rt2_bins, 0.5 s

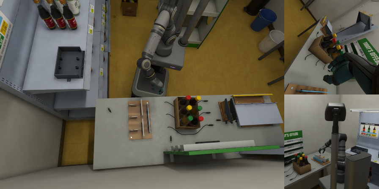R 488 -4 203, 31 4 -95, 19 98 11, 21, tips 13 22 105, 18 56 105, 3 56 105. Base. Camera 879 -103 1098, -36 2 -93, -20 97 9

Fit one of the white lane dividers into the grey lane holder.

0 131 139 127 122 121 143 188 128 128 128 128 128 128 128 128 128 128 128 128
